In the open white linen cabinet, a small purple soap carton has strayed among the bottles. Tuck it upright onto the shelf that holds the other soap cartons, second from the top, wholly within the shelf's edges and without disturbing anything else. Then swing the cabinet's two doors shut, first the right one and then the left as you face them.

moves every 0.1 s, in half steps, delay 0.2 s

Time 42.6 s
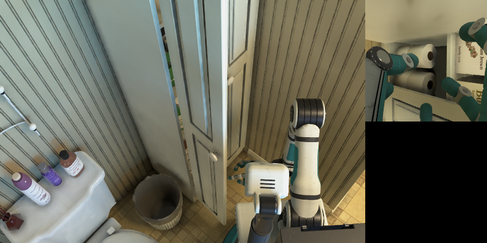C559 R528916411419558508492475596059t500472647i566479646m517523647r468545647l450484647e579776414

R482572427514484492500
R475574432509492490500
R468576442502506488500
R468574455496520486500
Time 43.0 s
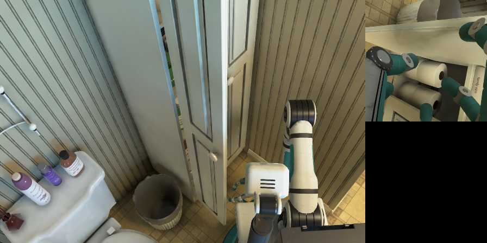C559 R524930397421561505481467592059t500472647i566479646m517523647r468545647l450484647e574795424

R473562472493526488500
R477546486492528491500
R479532496491526495500
R481522502494522501500
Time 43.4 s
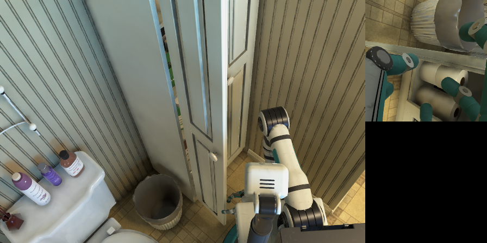C559 R518945391428568515494473596059t500472647i566479646m517523647r468545647l450484647e552811426

R488516507494520502500
R495512509494518502500
R504508509493516503500
R514506512493514505500
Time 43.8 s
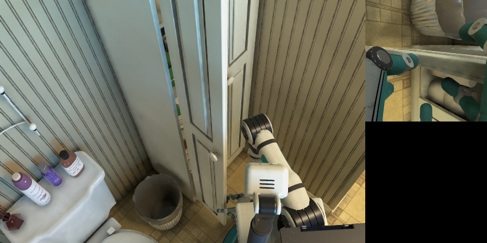C559 R515949392431569522509478597059t500472647i566479646m517523647r468545647l450484647e541816423

R522504517493514505500
R528502519493516505500
R533502525492520506500
R538504532492520508500i499502501
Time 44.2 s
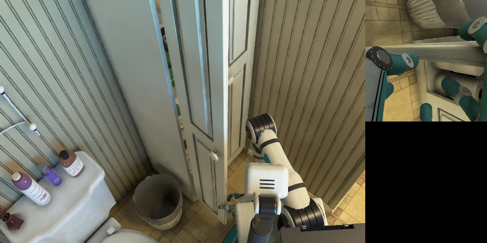C559 R519950395431568526521484596059t500472647i567478646m517523647r468545647l450484647e549819426

R539504546495522509500i498503501
R540504557495526509500i498504501
R534504570496526511500
R527504578496526511500i498504500
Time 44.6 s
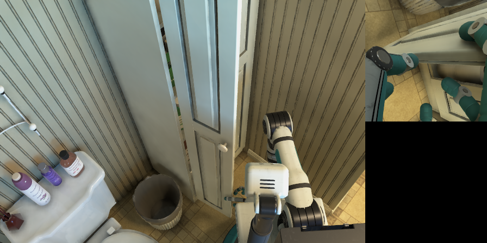C559 R527951405433565535538490592059t500472647i566478647m517523647r468545647l450484647e566820429

R518504584496526511500
R508504586494524511500i499502499
R497504584492524512500i500500499
R487502582491524510500i502498499
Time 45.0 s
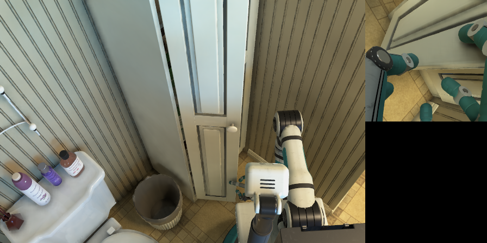C559 R531953424435561545555497583059t500472647i565480647m517523647r468545647l450484647e572818429

R476502580491522510500i503497499
R468500579493520509500i505498500
R465500570493514505500i506499500
R465498556497510503500i506501501
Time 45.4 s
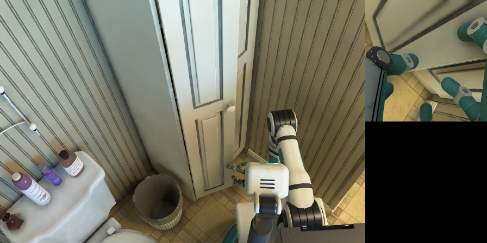C559 R526953442438559552568507573059t500472647i566477646m517523647r468545647l450484647e563817428

R469498544499506503500i504503501
R475498533498504501500i499503501
R480498524i495503500
R482498519500502500500i495501500
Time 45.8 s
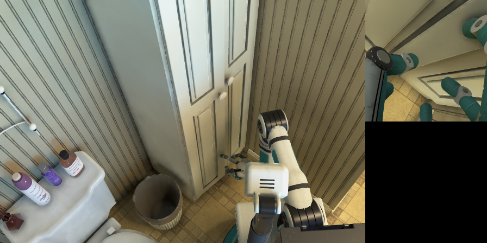C559 R519953453440559553571510569059t500472647i570479647m517523647r468545647l450484647e556815427

R487498514i497499500
R489498511
R494498507i500499500
Ri501498500
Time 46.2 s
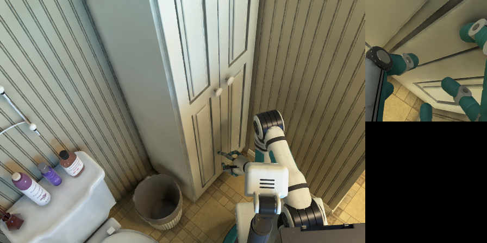C559 R516954455440559554572510569059t500472647i565480647m517523647r468545647l450484647e553815426

Ri503498499
Ri505497499
R502496499t500487500i480506501m508510500r508489500l511504500
R520486481499498498500t500484500i471510499m510513500r506491500l508503500
R542472460498498496500t500482500i476508499m511515500r503496500l503501500
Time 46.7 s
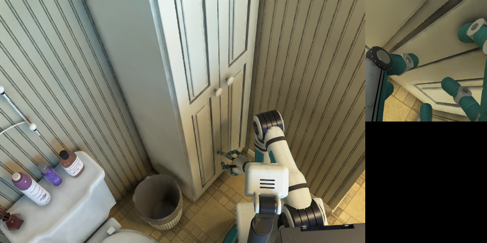C559 R516953456440559554572510569060t500470647i563479647m517524647r468543647l451484647e553815426

R560462446497496497500t500486500i496502499m509513500r498503500l495498500
R567458439497494497500t500488500i510497500m508511500r495508500l491497500
R567458439497496497500t500489500i515495501m507510500r494509500l489496500
R561462444498496496500t500489500i514495501m507510500r493510500l488496500
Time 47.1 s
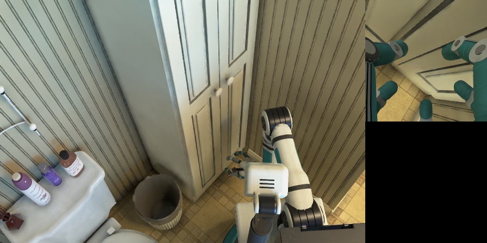C559 R530945443440562551570510571088t500448647i547485646m530542647r470542647l451484647e564807427

R546470456499496498500t500488500i513496500m507510500r493510500l488496500
R531480471497498499500t500488500i512496500m507510500r492510500l488496500
R517490484t500488500i512496500m507510500r493510500l489496500
Rt500489500i512496500m507510500r493510500l489496500
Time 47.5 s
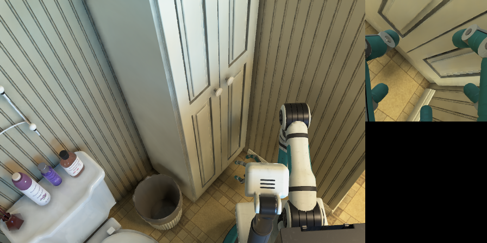C559 R538940435440563549569510572112t500435647i561480647m538552647r463552647l439480647e577801426

Rt500489499i511496499m507510499r493510499l489496499
Rt500489499i511497499m507510499r493510499l489497499
Rt500489500i511497500m507510500r493509500l488497500
Rt500487500i511497500m507509500r493509500l488497500
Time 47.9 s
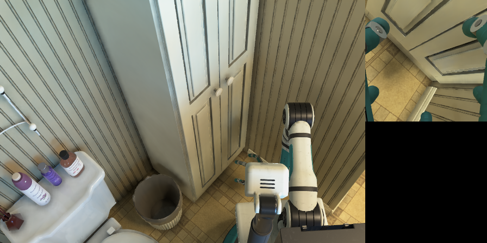C559 R539940435440564549569510572141t500421647i574476647m546563647r454564647l426476647e578800425

Rt500492500m505506500
hold
hold
hold
